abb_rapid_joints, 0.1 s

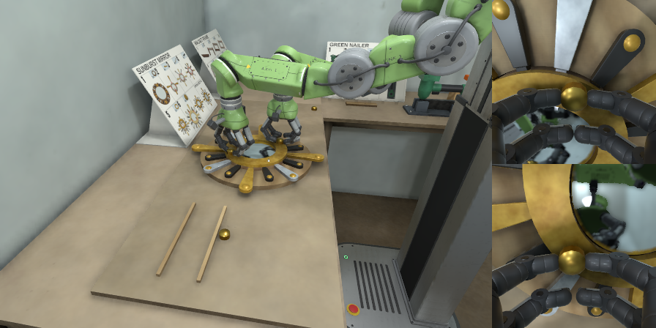R joints -27 6 21 81 121 142 159, 462 -25 856, -1 -7 -100, 99 -16 0, 19, tips 18 -19 131, 18 16 131, -18 9 129, -18 -10 129. L joints -12 24 30 39 42 -116 -162, 595 73 856, -4 -5 -100, 84 -55 0, 19, tips 18 17 131, 18 -18 131, -18 -8 128, -18 8 127. Torso joints 765. Base. Camera 420 865 1304, 15 -84 -52, -98 -17 0
T_ROB_R: MoveAbsJ [-26.5,5.7,21.2,80.7,120.8,141.9,158.9], vmax, fine, tool0;
T_ROB_R: g_MoveTo 19.1;
T_ROB_R: Set_thumb [18.1,-18.8,131.3];
T_ROB_R: Set_index [18.4,16.3,130.7];
T_ROB_R: Set_middle [-18.4,9.2,128.9];
T_ROB_R: Set_ring [-18.4,-10.2,129.1];
T_ROB_L: MoveAbsJ [-12.0,24.2,30.2,38.6,42.1,-115.9,-162.4], vmax, fine, tool0;
T_ROB_L: g_MoveTo 18.9;
T_ROB_L: Set_thumb [18.4,17.2,130.7];
T_ROB_L: Set_index [18.4,-17.7,131.2];
T_ROB_L: Set_middle [-18.4,-7.6,127.5];
T_ROB_L: Set_ring [-18.4,8.5,127.2];
Set_torso [764.9];
Set_base [0.0,0.0,0.0];

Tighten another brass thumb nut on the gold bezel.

T_ROB_R: MoveAbsJ [-26.5,5.4,21.4,80.9,120.8,142.0,158.6], vmax, fine, tool0;
T_ROB_R: g_MoveTo 4.1;
T_ROB_R: Set_thumb [18.1,-16.3,130.3];
T_ROB_R: Set_index [17.4,9.5,127.9];
T_ROB_R: Set_middle [-18.4,9.3,129.0];
T_ROB_R: Set_ring [-18.4,-10.1,129.2];
T_ROB_L: MoveAbsJ [-12.0,24.2,30.3,38.6,42.1,-115.9,-162.2], vmax, fine, tool0;
T_ROB_L: g_MoveTo 4.0;
T_ROB_L: Set_thumb [18.4,12.2,128.2];
T_ROB_L: Set_index [18.4,-9.3,127.4];
T_ROB_L: Set_middle [-18.4,-7.9,127.5];
T_ROB_L: Set_ring [-18.4,8.1,127.0];
Set_base [-0.1,0.0,0.0];
